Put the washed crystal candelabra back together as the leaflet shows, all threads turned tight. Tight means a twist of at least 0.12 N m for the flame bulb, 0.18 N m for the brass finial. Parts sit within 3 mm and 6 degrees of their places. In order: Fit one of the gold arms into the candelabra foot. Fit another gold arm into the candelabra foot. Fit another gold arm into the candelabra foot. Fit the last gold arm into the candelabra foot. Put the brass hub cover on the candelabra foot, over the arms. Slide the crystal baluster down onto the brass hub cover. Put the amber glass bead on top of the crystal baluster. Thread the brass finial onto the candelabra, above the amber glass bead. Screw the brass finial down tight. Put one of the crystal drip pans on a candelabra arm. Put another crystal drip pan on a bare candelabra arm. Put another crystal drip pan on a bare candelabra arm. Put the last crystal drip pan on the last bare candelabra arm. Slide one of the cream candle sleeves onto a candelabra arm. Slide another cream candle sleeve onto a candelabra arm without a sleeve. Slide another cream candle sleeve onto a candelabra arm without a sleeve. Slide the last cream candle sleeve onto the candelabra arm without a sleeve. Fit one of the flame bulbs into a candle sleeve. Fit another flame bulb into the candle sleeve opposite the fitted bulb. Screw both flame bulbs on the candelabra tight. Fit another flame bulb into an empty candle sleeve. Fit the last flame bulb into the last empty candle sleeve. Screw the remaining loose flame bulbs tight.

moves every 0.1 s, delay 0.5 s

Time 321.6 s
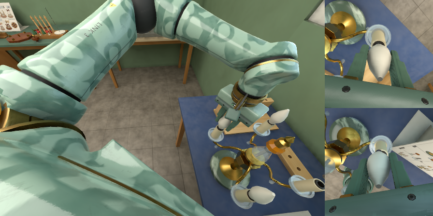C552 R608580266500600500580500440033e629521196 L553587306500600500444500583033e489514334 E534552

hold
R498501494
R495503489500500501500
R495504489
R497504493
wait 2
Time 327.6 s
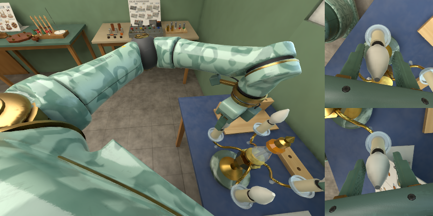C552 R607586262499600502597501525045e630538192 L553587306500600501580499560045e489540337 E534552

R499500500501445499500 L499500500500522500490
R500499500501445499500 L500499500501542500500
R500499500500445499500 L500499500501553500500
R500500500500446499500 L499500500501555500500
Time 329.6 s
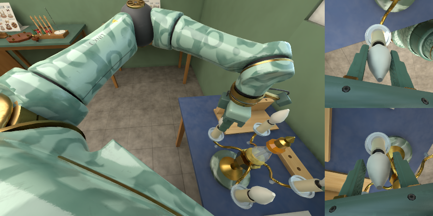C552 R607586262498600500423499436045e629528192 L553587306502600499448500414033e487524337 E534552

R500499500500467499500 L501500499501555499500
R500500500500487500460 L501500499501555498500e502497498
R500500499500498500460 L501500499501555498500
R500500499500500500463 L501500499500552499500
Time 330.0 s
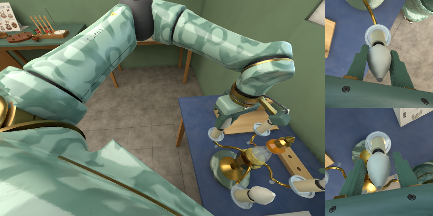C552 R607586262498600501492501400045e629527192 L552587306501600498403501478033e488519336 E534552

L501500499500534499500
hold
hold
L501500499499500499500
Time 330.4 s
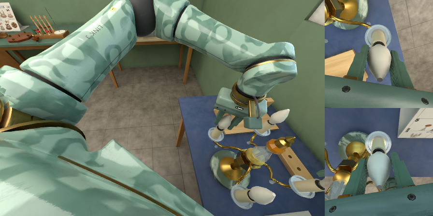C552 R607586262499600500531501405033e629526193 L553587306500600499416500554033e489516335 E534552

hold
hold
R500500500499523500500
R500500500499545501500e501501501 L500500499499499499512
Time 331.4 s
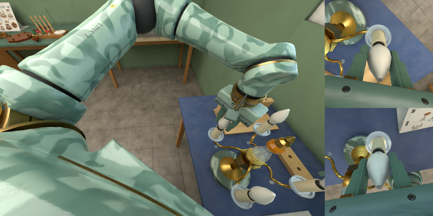C552 R607586262498600500500500400033e629526193 L553587306500600499444500583035e489515334 E534552

R500499500499555500500e500501501 L499500499499447500500
R500500500499555501500 L499500500499444500500
R500500500499555501500 L500500500499445500500
R500500499500556501500 L500500499499444501500e499511503
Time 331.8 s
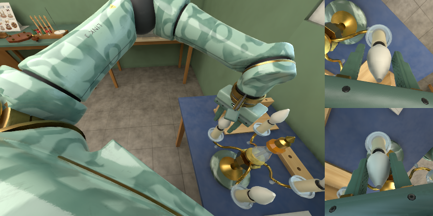C552 R607586262498600501429499429033e630528192 L553587306500600499442501581045e489515335 E534552

R500500499500555500500 L500500499499445501500
R500500499499555500500 L500499500499445500500
R500500499499554501500 L500499500499445500500
R500500500500554501500 L500499500500445500500
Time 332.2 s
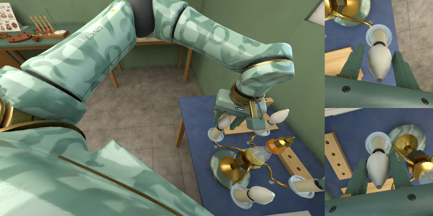C552 R607586263498600501400498501033e630530192 L553588306501600499404502526045e488518336 E534552

R500500500499555501500 L500500499500445500500
R500500499499555501500e500502502 L499500499499445500500
R500500499500554501500 L499500500499445500500
R499500499500555500500 L500500500499445501500
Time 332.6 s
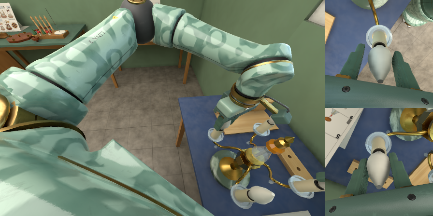C552 R607587262498600502431497573033e630533192 L553588306502600498414501448045e488522337 E534552

R499500500499555500500 L500499499499446501500
R500500500500555501500 L500499499499445500500e500513501
R500500500500555501500 L499500500500445500500
R500500500499550501500 L499500500499446501500
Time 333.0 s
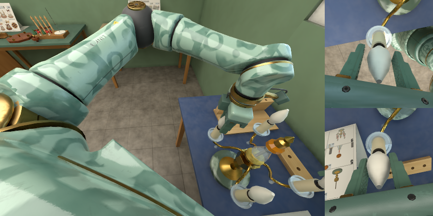C552 R607586262499600502503498600033e630534192 L553587306503600500477500403045e487525338 E534552

R499500499500533501500 L500500500499445501500
R500500499500512500512 L500500500499445501500
L500499500500445500500
L499500500500445500500e502516499
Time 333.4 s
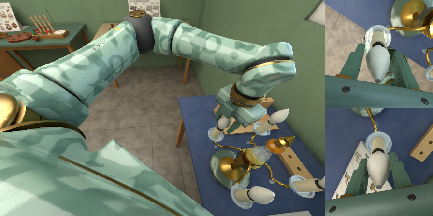C552 R607586262500600502574499567033e630536192 L553587306503600500554499416045e487529338 E534552

L499500500499445501500
R499499500500496500500 L500500499499449501500
R500499500500478500500 L500499499499467500500
R500500500501458500500e500493497 L500500499500488500460
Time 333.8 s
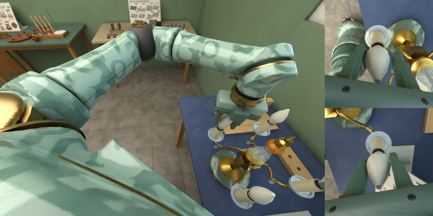C552 R607587262499600501597500524045e630538192 L553587306502600501598499480045e488534338 E534552

R499500500501447499500 L499500500500498500460
R499499500501446499500 L500500500500500500466
R500500500500445499500
R500500500500445499500 L500499500500504500500
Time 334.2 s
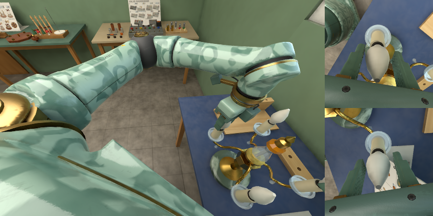C552 R607586262500600501596500527045e630538192 L553587306501600501583499555045e489540337 E534552

R500500500501445499500 L500500500501523500500
R500499500501445500500 L500500500501543499500
R499499499501446500500 L499500499501553499500
R499499500501445499500e500493499 L500500500501555500500
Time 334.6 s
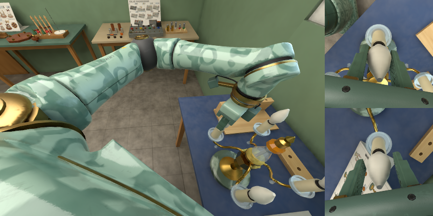C552 R607586262499600502558499581045e630535192 L553587306501600500577499564033e489541337 E534552

R500500500501445499500 L500500500502555500500
R500500500500445499500 L500500500502555499500
R500500500500446499500 L499500500501555500500
R499499500501446499500 L500500500501554500500
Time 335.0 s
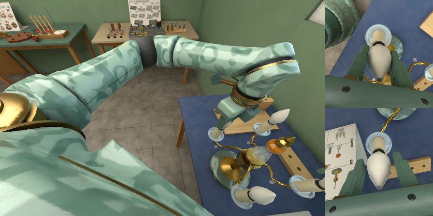C552 R607586262498600502482498598045e630534192 L553587306501600501593499538033e488539337 E534552

R499499500501445500500 L500500500501555500500
R499500499501445500500 L500500499502556500500e500492499
R500500499501445499500 L500501499502555499500
R500499499501445499500 L500501500501555499500
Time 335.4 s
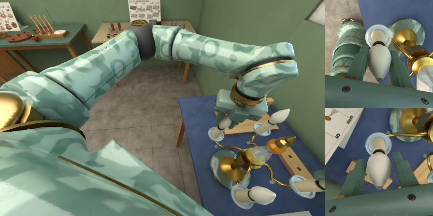C552 R607586262498600502417497556045e630531192 L553587306502600501591498459033e488532338 E534552

R500500499500446499500 L500501500501555500500
R500500500500446499500 L500501500502555500500
R500500500501445500500e500492501 L500501499502555499500
R500499500501445500500 L500501499501555499500
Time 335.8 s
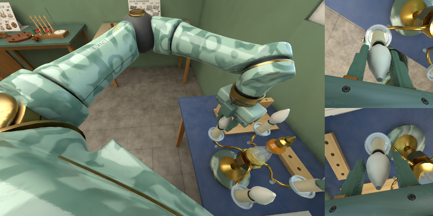C552 R607586262497600501402498481045e630530192 L553587306503600500535499406033e487528338 E534552

R500499499501445499500 L501500500501555499500
R500500499500449499500 L501500500501555499500
R500500499500467499500 L501500500501555499500
R500499500500488500460 L501500500501555499500
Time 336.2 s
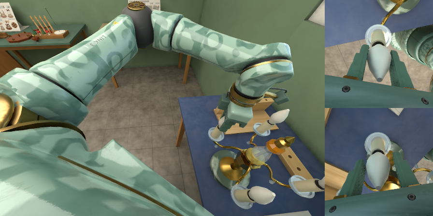C552 R607587262498600501445500416045e630528193 L553588306502600499457500410033e487524337 E534552

R500499500500498500460 L501500499501556499500
R500500500500501500460 L501500499501555499500
L501500499501555499500
L501501500501552499500
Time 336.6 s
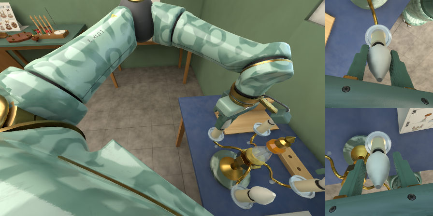C552 R607586262499600501521501402045e629525193 L553587306502600498405501468033e488520336 E534552

L500501499500532499500
L500500499500512499500
hold
hold
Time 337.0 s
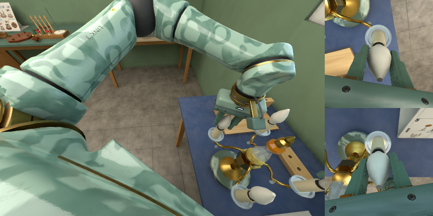C552 R607586262499600500531501405033e629525193 L553588306500600499411501546033e489516335 E534552

R500500500500522500500
R500500500500544501500 L501500500500500499512
R501500500499554501500
R500500500499554501500
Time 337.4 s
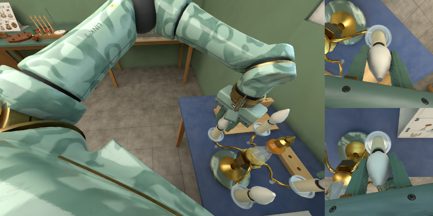C552 R606586262499600500530501405033e629525193 L553588306500600499443501582033e489515334 E534552

R500500499499555500500
R500500499499555500500e500502500 L499500499499496500500
R501500499500555500500 L499500499499478500500
R501500500500554500500 L500499500499458501500
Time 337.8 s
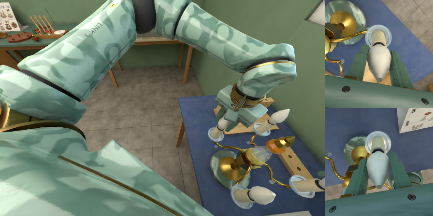C552 R606586262498600500500500400033e629526193 L553588306500600500443501582044e489515334 E534552

R500499499499554500500e500504500 L500499500499448501500e499509503
R500500499499555500500 L500500499499444500500
R501500499499555500500 L499500499500445500500
R500500499499555501500 L500500499500445500500
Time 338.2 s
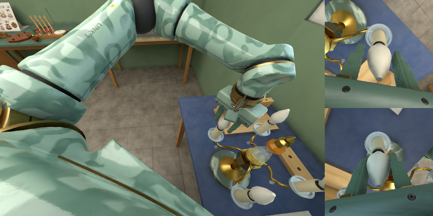C552 R606587262497600501429499430033e629528192 L553588306501600499442501581045e489515334 E534552

R500500499499555501500 L500499500499445500500
R500500499499555500500 L500500500499444500500
R500500499499554500500e500501501 L499500499499445501500
R500500499499555500500 L500499499499445501500
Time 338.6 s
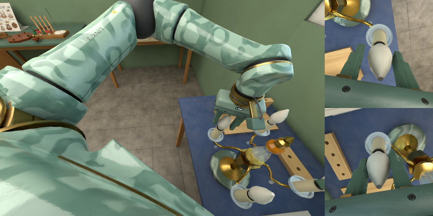C552 R607587263498600502400498501033e630531192 L553588306501600498403502526045e488519336 E534552

R500500499499555501500 L500499500499445500500
R500500500499555501500 L500500500499445500500
R500500500499554500500 L500500500500445500500
R499500499499555500500 L500500499500445501500e501512501
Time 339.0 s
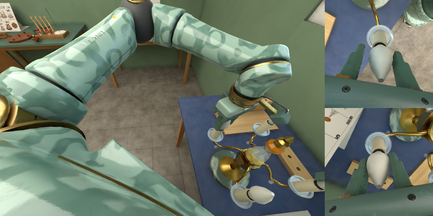C552 R607587262498600502431497572033e630533192 L553589306502600499414501449045e487521337 E534552

R499500499500555501500 L500499499499445500500
R500500500500555501500 L499500500499445500500
R500500500499555501500 L499500500499445501500
R499500500499551501500e501502500 L500500500499445501500
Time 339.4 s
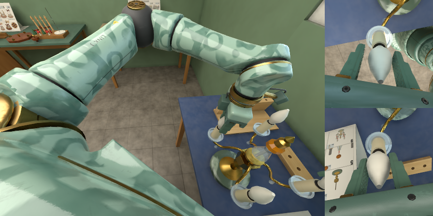C552 R607587262499600502503498600033e630534192 L553588306503600499477500403045e487525337 E534552

R499500499500533501500 L500500500500444500500
R499500500500513500512 L500500500500445500500
L499499500499446500500
L499499499499445501500
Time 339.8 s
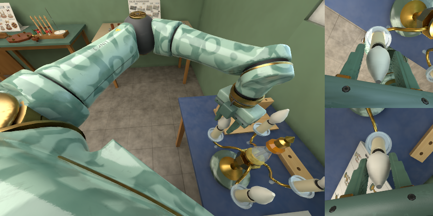C552 R607587262500600502574499567033e630537192 L553588306503600500554499416045e487530338 E534552

L500499500499444501500e502517498
R500500499500496500500 L500500499499449500500
R500500499500478500500 L499501499499467500500
R500499500501458500500 L499500500500488500460
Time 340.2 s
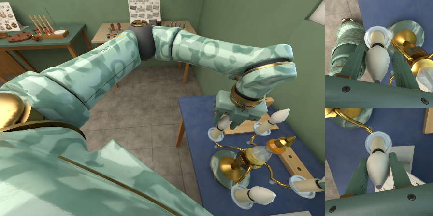C552 R607586262500600501597500524033e630537192 L553588306502600502598498480045e488534338 E534552

R500499500501447499500 L500499500500498500460
R500499500501445499500 L500499500500501500466
R499500500500445499500
R500499500500445499500
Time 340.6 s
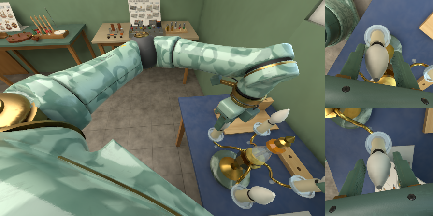C552 R607587262500600501596500526045e630537193 L553588306501600501583499556045e488541337 E534552

R500499500501445499500 L500500499500500500500
R500500500501445500500
R499500500501445500500
R499500500501446499500e500493499
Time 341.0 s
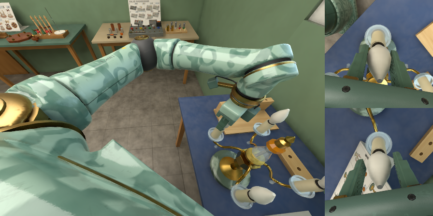C552 R607587262499600502558499581045e630536192 L553588306501600501577499564033e489541337 E534552

R500499500501446499500
R500499500500445499500
R500499500500445499500
R499500499501445499500
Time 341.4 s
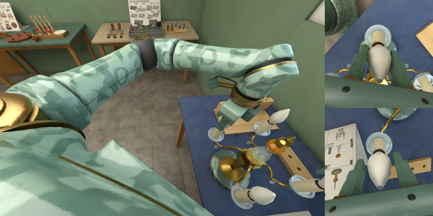C552 R607587262499600502482497598045e630534192 L553588306501600501577499564033e489541337 E534552

R499500499501446500500
R499500499501445500500
R500499500501445499500
R500499500501446499500e500492500
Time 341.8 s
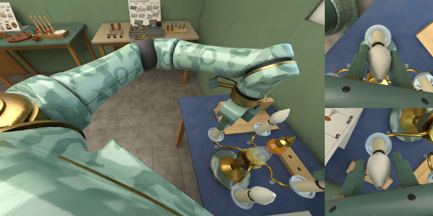C552 R607587262498600502417497556045e630531192 L553588306501600501577499564033e489541337 E534552

R500500499500446499500
R500500499500445499500
R500500499500446500500
R500499500501446500500
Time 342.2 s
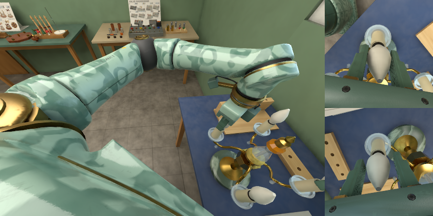C552 R607587262497600501402498480045e630530192 L553588306501600501577499564033e489541337 E534552

R500499500501446499500
R499500499501449499500
R499499499500467500500
R500500499
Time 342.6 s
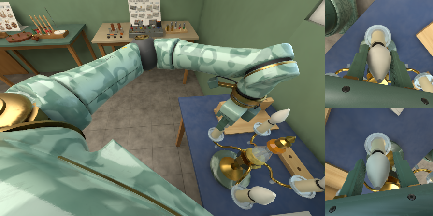C552 R607587262498600501445500416045e629527192 L553588306501600501577499564033e489541337 E534552

hold
hold
R500499500500500500460
R500499500500500500460
